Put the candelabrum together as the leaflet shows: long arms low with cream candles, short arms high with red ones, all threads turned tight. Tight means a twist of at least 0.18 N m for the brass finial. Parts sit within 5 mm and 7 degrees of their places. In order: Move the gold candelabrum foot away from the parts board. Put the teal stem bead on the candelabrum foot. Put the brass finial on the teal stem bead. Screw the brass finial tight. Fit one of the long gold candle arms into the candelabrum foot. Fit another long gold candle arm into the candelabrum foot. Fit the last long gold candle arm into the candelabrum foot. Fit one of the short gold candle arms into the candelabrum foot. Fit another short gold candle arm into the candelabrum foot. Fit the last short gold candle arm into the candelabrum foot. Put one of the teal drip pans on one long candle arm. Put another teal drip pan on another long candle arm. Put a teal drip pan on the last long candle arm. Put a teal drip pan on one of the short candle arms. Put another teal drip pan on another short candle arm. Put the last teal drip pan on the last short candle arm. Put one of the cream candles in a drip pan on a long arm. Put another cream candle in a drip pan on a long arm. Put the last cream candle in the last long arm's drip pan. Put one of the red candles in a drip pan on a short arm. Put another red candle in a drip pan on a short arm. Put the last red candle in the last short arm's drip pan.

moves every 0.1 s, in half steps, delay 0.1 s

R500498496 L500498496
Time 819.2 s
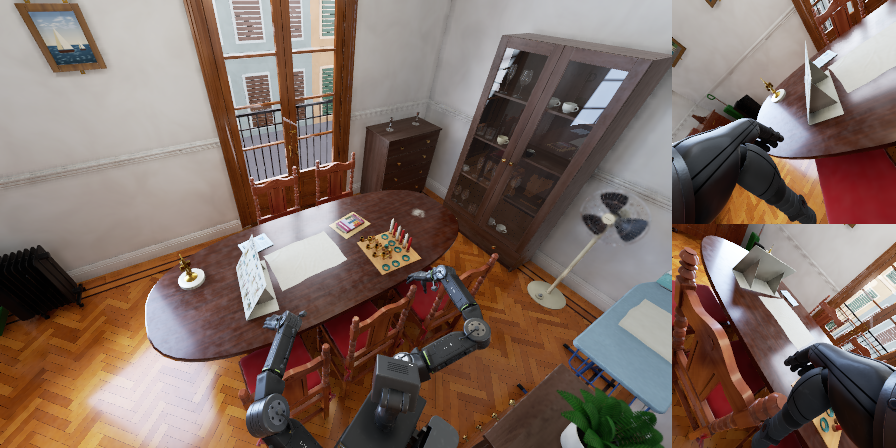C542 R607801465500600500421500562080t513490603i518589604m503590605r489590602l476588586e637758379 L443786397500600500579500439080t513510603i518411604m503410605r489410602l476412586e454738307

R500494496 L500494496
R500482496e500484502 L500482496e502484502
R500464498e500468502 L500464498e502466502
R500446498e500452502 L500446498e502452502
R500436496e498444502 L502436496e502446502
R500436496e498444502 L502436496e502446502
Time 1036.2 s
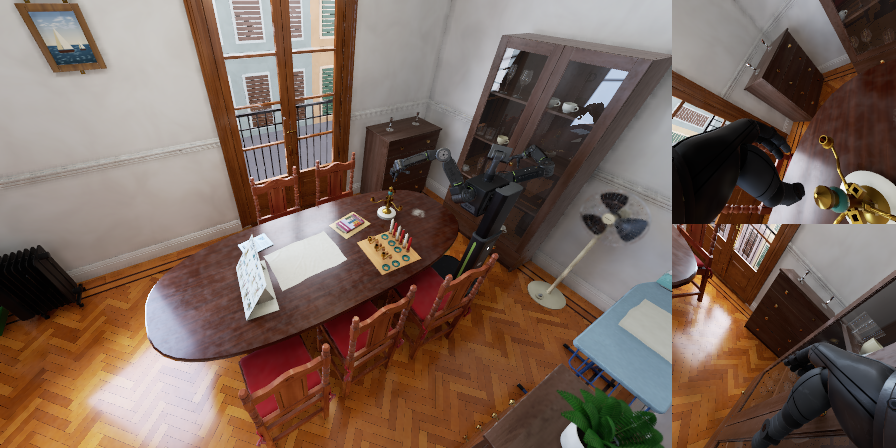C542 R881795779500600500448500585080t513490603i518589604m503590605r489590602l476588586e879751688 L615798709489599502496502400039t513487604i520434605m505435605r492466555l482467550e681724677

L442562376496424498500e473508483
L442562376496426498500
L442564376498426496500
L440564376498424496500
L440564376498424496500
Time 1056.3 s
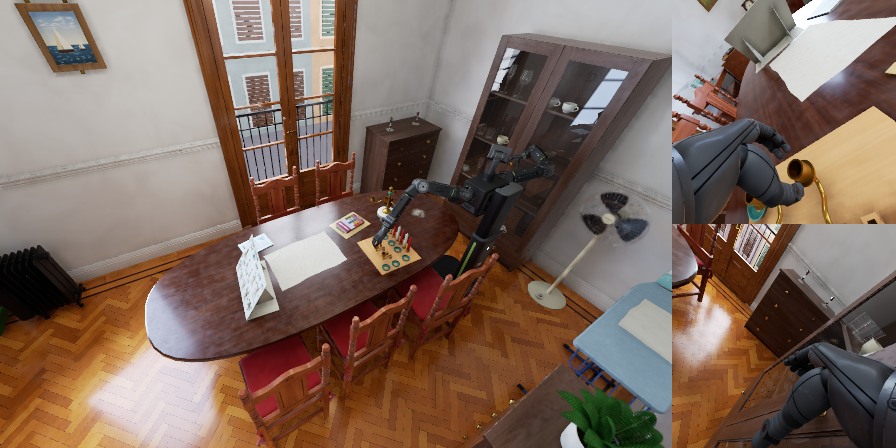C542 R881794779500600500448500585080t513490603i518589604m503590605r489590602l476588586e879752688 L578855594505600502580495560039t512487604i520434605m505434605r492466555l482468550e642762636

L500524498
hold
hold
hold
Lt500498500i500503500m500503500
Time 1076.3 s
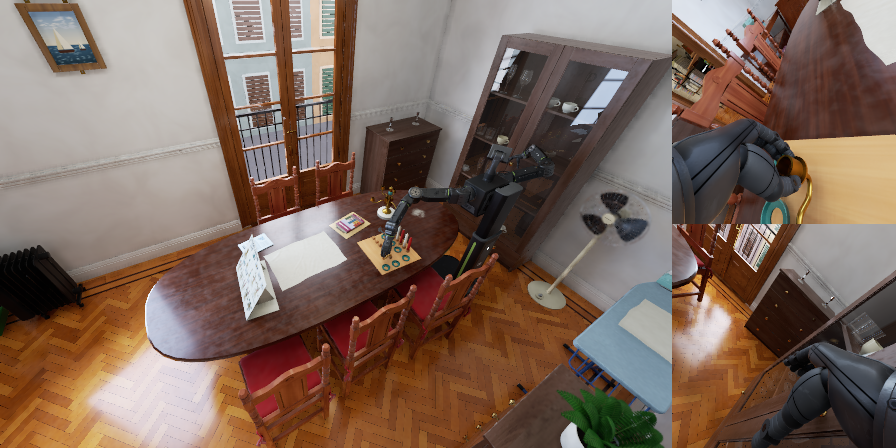C542 R881794779500600500448500585080t513490603i518589604m503590605r489590602l476588586e879751688 L588859575505600502538496593018t513478604i520447606m505447605r492466553l482467548e641786647

Lr500500498l500500498
Lr500500498l500500498
hold
Lr500500498l500500498
hold
L500496500502500496500
L498490498506500490500r500499498l500499499
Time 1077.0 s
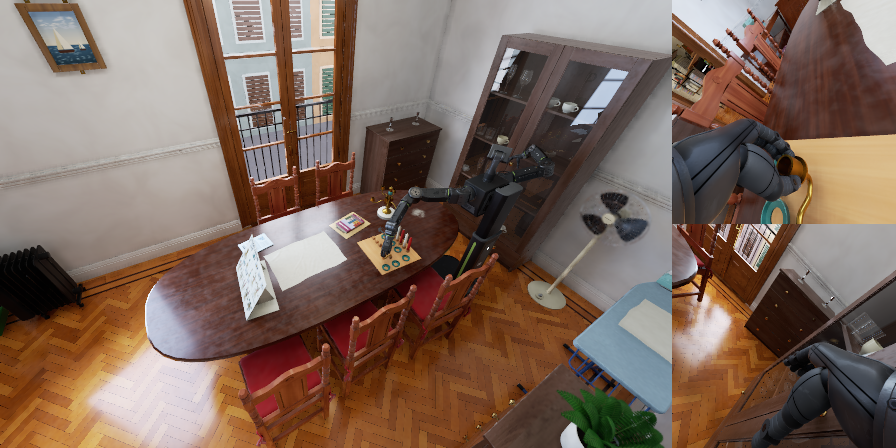C542 R881794779500600500448500585080t513490603i518589604m503590605r489590602l476588586e879751688 L588859575505600503538495593018t513478604i521447606m506447605r492466549l482467544e641786647

L498480498508500486500
L498468498
L500460498504500494500
L500458500
L502462500
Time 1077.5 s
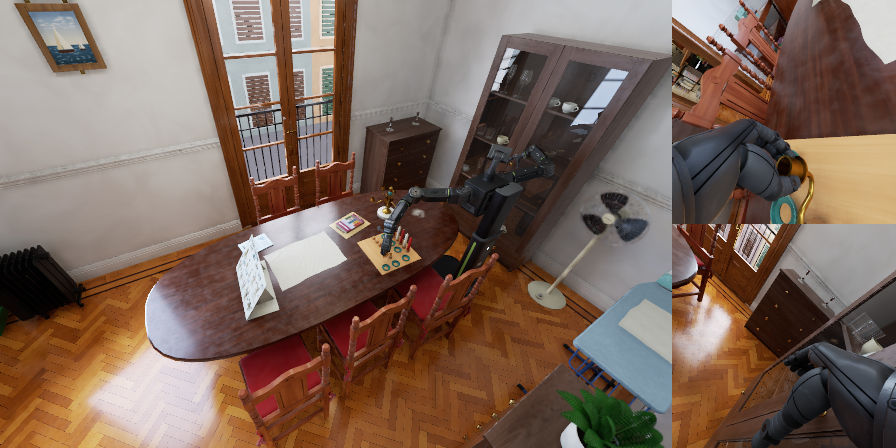C542 R881794779500600500448500585080t513490603i518589604m503590605r489590602l476588586e879751688 L587853575512599507537490592018t512478604i521447606m506447606r492465548l482466543e641784645

Lt503482495m499509496r499499499l500499499
hold
hold
L500498498
hold
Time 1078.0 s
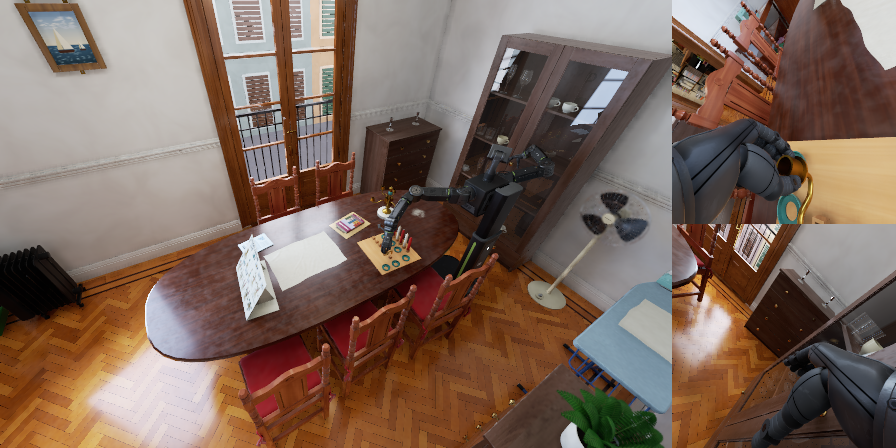C542 R881794779500600500448500585080t513490603i518589604m503590605r489590602l476588586e879751688 L587850575512599507537489592018t513478604i521447606m505447605r491464547l482465543e641782645

L500494498
L502478500e498480502
L502454504500504500500
L509426520500516500500
L517408541500532500500
L528416567500550500500
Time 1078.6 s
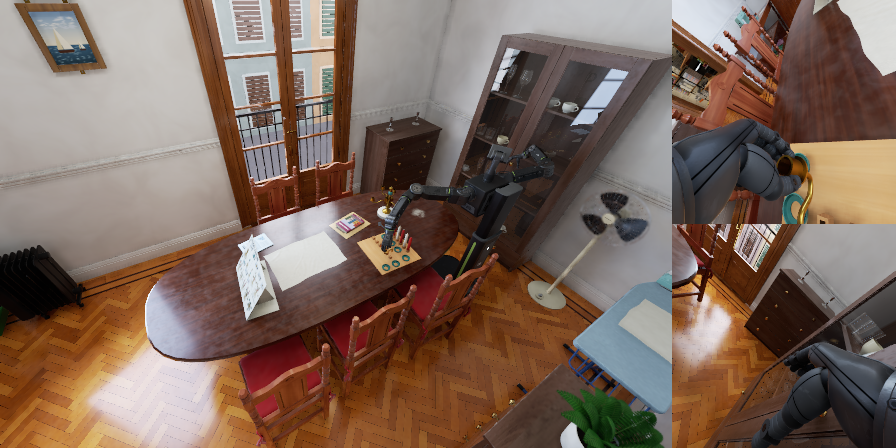C542 R881794778500600500448500585080t513490603i518589604m503590605r489590602l476588586e879752688 L588842577512599506542489590018t513478604i521447606m505447605r491464547l482465543e641773650

L537436587500566500500e538368557
L545456600498574502500e551352538
L547466602498578502500e560344506
L547472604498578500500e567348474
L547474604500580500500e572362452
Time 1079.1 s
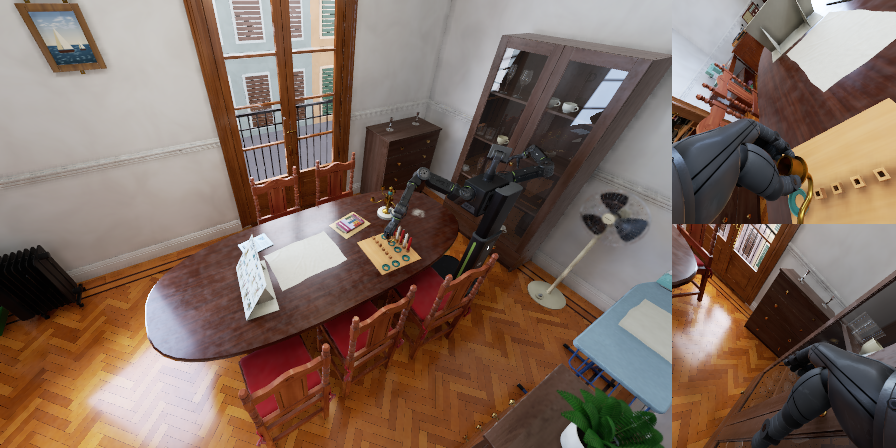C542 R881795779500600500448500586080t513490603i518589604m503590605r489590602l476588586e879751688 L596830595511599499579491560018t513478604i521447606m505447605r491464547l482465543e652743656

L547476604502580500500e567390456
L547476604502580500500
L547476604502580500500
L545478606502582502500
L545478606502582502500e543464519
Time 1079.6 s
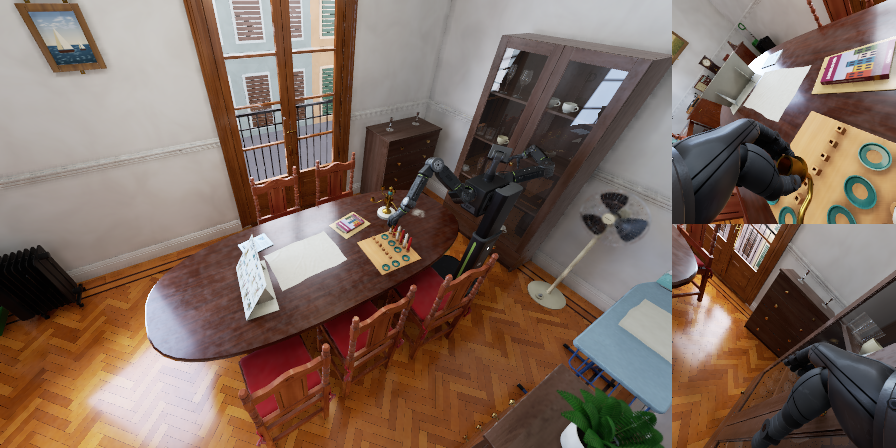C542 R881794779500600500448500585080t513490603i518589604m503590605r489590602l476588586e879752688 L605825617508599493599492507018t513478604i521447606m505447605r491464547l482465543e664726653

L545476606504580502500e542466515
L545476604504580500500e542468509
L545476604504580500500e540470509
L545476604504582498500e538474507
L545476606504582498500e534478509
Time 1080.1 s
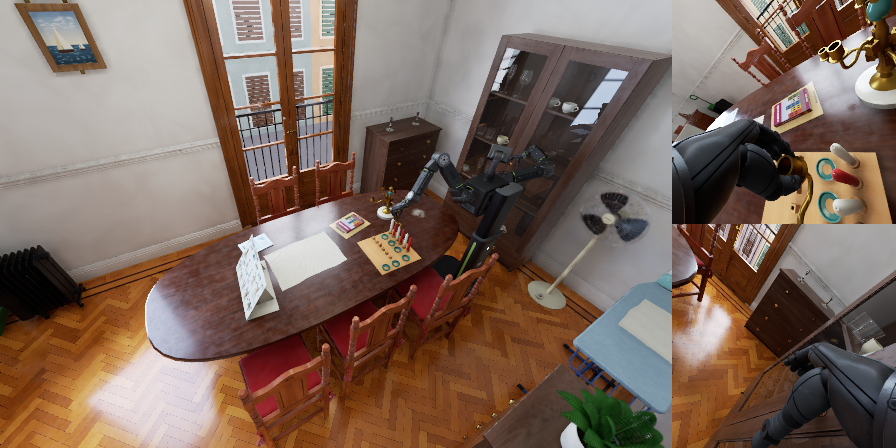C542 R881795779500600500448500585080t513490603i518589604m503590605r489590602l476588586e879752688 L615820639502600491587494451018t513478604i521447606m505447605r491464547l481465543e673719656

L545476604504582498500e532482509
L547478604504580498500
L545478604504580498500
L545476604504580498500
L545476604504582498500
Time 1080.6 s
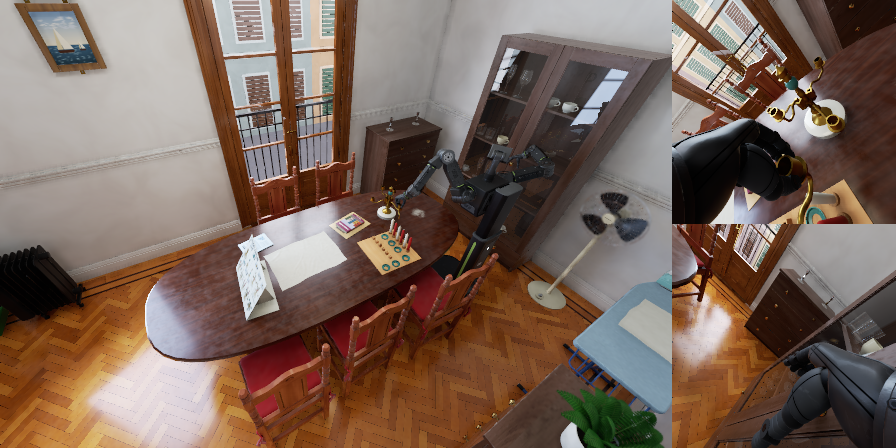C542 R881795779500600500448500585080t513490603i518589604m503590605r489590602l476588586e879752688 L624815661497600493545495411018t513478604i521447606m505447605r491464547l481465543e680716660

L545476602504582498500
L545476602504580496500e513500520
L543476601504580496500t502482494i497510496m500507497r500499500
L543476603504580496500
L545478602504582496500
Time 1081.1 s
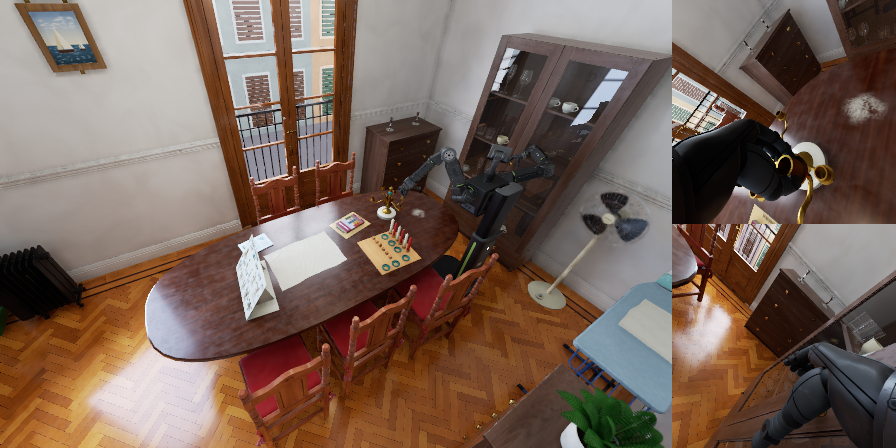C542 R881795779500600500448500585080t513490603i518589604m503590605r489590602l476588586e879752688 L633810683495600497489496401018t513478604i520447605m505447605r491464547l482465543e684716665

L545478604504580496500
L543484601502580496500
L539512589502570496500
L532544573502558496500
L520558547502538496500
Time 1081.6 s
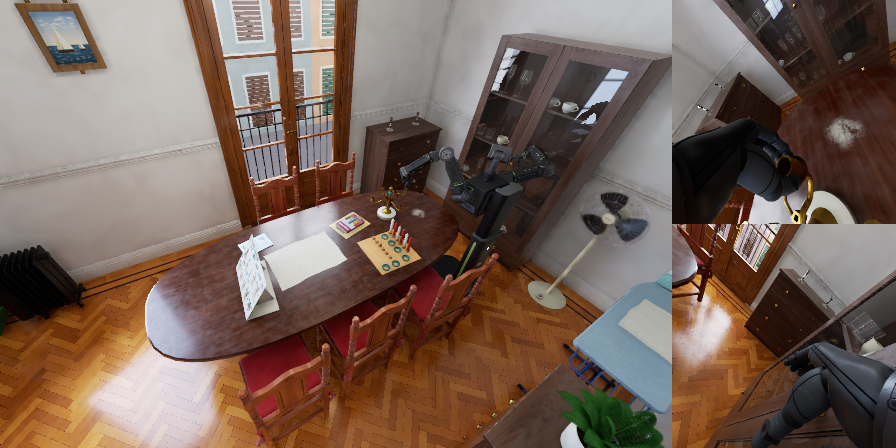C542 R881795779500600500448500585080t513490603i518589604m503590605r489590602l476588586e879752688 L642808703496600500438498422018t513478604i519447605m505447605r491464547l482465543e683721674

L509556522502520498500
L504536504e487522520
hold
Lt501482495i499510497
hold
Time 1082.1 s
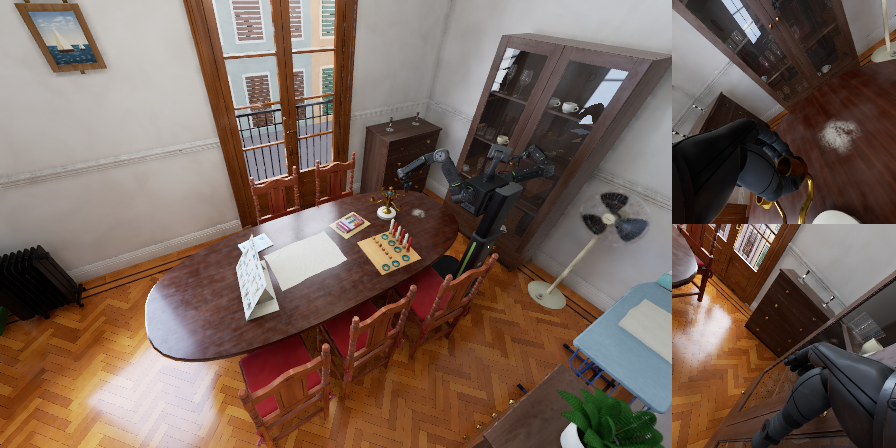C542 R881795779500600500448500585080t513490603i518589604m503590605r489590602l476588586e879752688 L644816708498600501428499430018t513478604i519447605m505447605r491464547l482465543e680726678

hold
hold
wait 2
L500498496
hold
hold
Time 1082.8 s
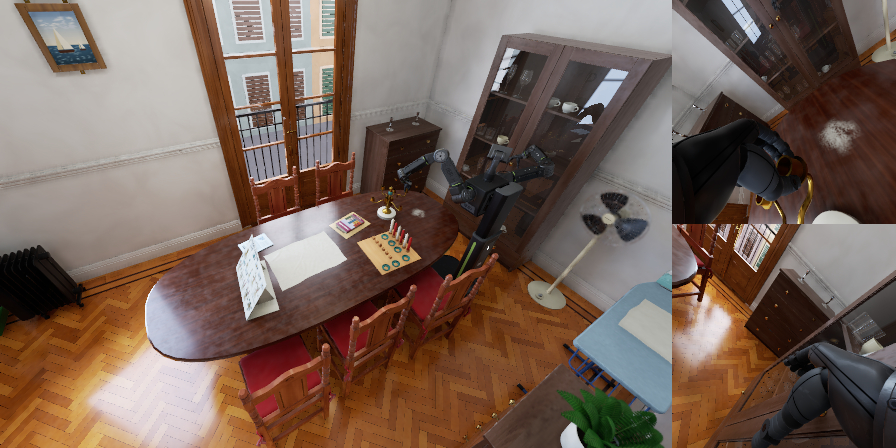C542 R881795779500600500448500585080t513490603i518589604m503590605r489590602l476588586e879752688 L644816708498600501428499430018t513478604i520447605m505447605r491464547l482465543e680726678

L482502505500502502500
L468504513500502504500
L458508513
L460510509
L472508501502500502500
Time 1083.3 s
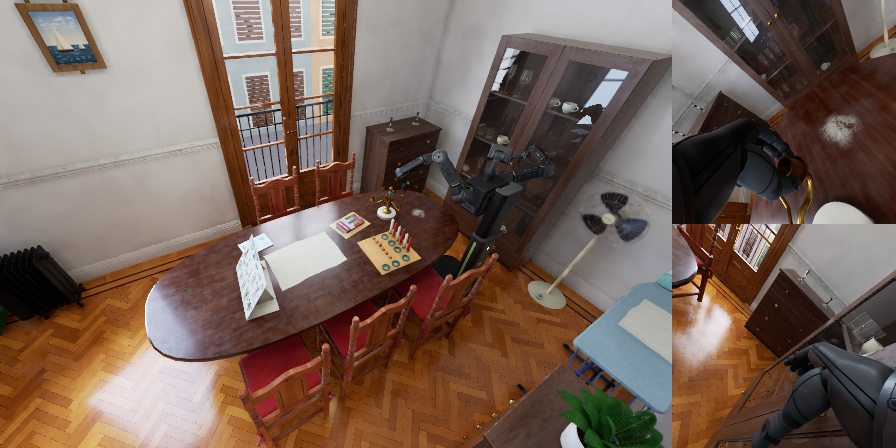C542 R881795779500600500448500585080t513490603i518589604m503590605r489590602l476588586e879752688 L638818710496600501428498431018t513478604i520447605m505447605r491464547l482465543e677729680

hold
L494498498
L498498498
hold
hold
L500500498
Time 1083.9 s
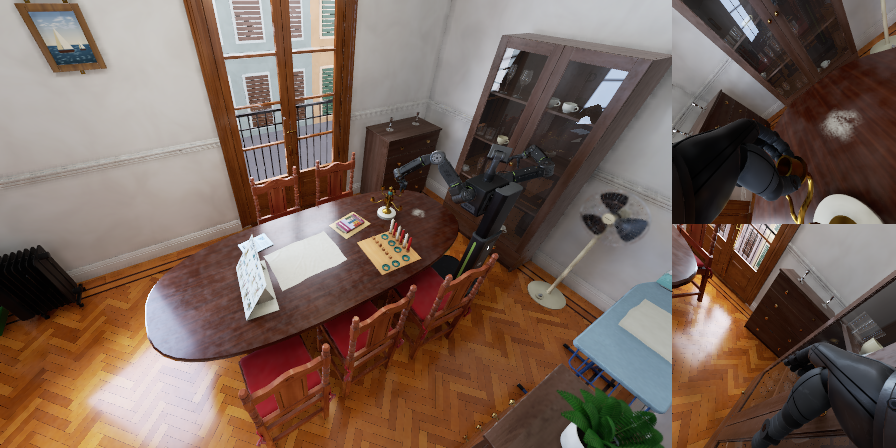C542 R881795779500600500448500585080t513490603i518589604m503590605r489590602l476588586e879752688 L636818711495600502428498431018t513478604i520447605m505447605r491464547l482465543e676730680

L500502498
L500508498
L500512498500500498500
L498514498500500496500
L496512498500500492500
L496508496
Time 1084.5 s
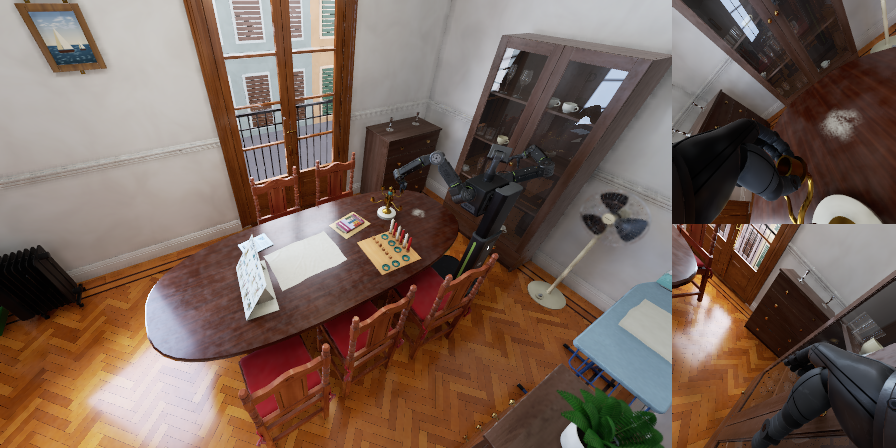C542 R881795779500600500448500585080t513490603i518589604m503590605r489590602l476588586e879752688 L637820711497600502428499431018t513478604i520447605m505447605r491464547l482465543e674732680

hold
hold
hold
L498506498500500492500
L496512498500500486500
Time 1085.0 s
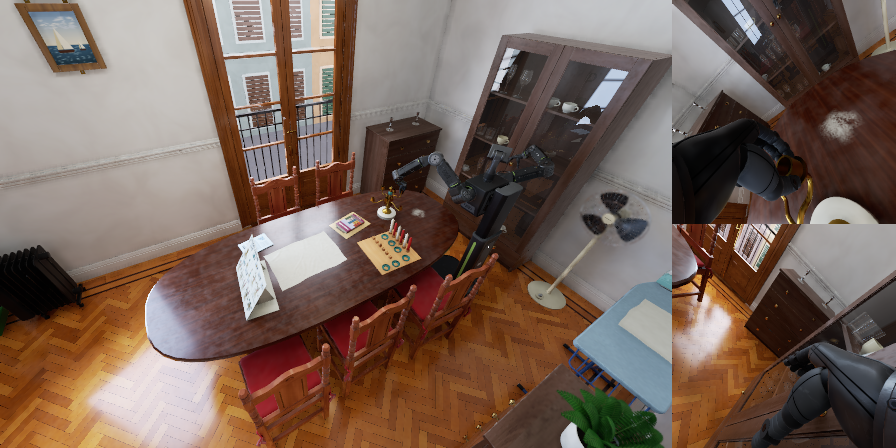C542 R881795779500600500448500585080t513490603i518589604m503590605r489590602l476588586e879752688 L636821711499600502428501431018t513478604i520447605m505447605r491464547l482465543e673733680

L496516498501500484500
L498516498e486524508
L502512498500498500500
L506508498500498510500
L506506498
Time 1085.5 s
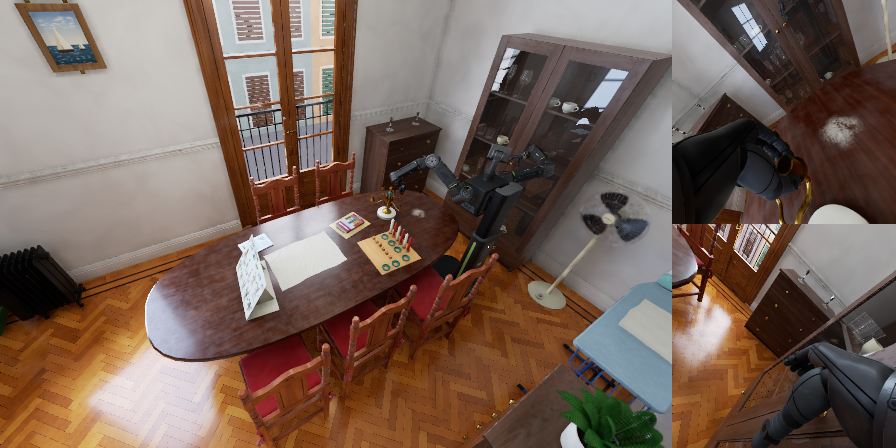C542 R881795779500600500448500585080t513490603i518589604m503590605r489590602l476588586e879752688 L636824711506600501428505431018t513477604i520446606m505447605r491464547l482465543e671737682

hold
hold
hold
hold
hold
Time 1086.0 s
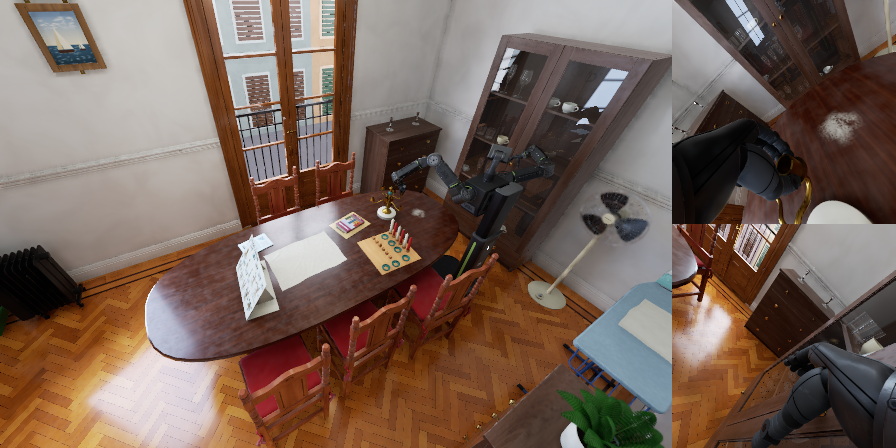C542 R881795779500600500448500585080t513490603i518589604m503590605r489590602l476588586e879752688 L637825711502600501428502430018t513477604i520446606m505447605r491464547l482465543e672736682

Lt500491498i499505499m500504499
Lt500499500i500500501m500501500
Lt500501500i500499500m500499500
Lt500502500i500499499m500499499
Lt500502500i500498499m500498499
Lt500503500i500498500m500497500
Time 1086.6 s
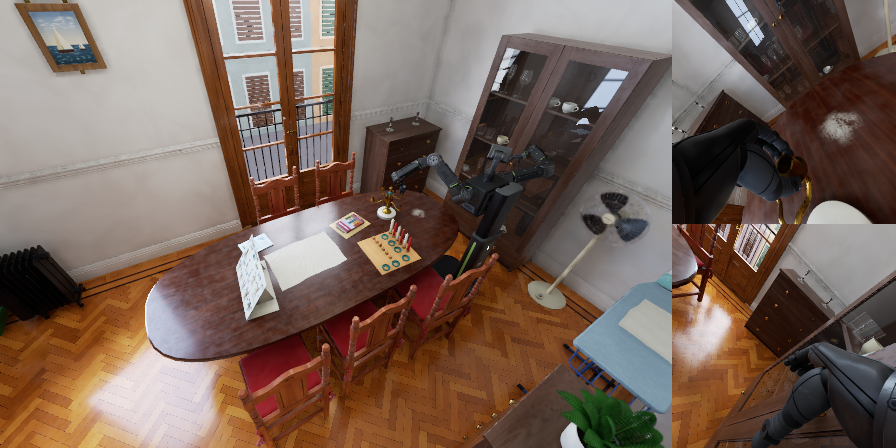C542 R881795779500600500448500585080t513490603i518589604m503590605r489590602l476588586e879752688 L637825711502600501428502430023t513480605i521444606m505444605r491464547l482465543e672736682

Lt500508500i499491500m500491500r500502502l500501503
Lt500506500r500501502
Lr500502505l501502505
Li500499500r500500504l500500503
Lr500500502l500500502
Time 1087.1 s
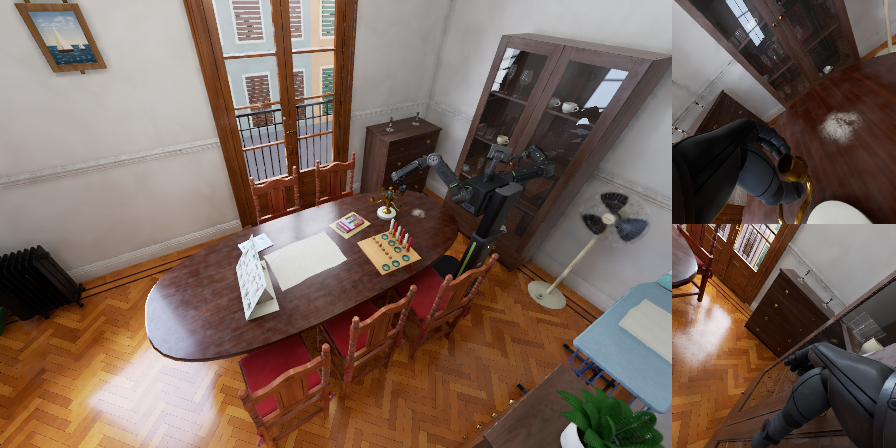C542 R881795779500600500448500585080t513490603i518589604m503590605r489590602l476588586e879752688 L637825711502600501428502430038t513486605i520435606m505435605r491466552l482467547e672736682

Lr500500502l500500501
L500486496l501500501
L500462496e508478486
L500444498r500500502l500500501e513468478
L500438498e513466476
L500450496
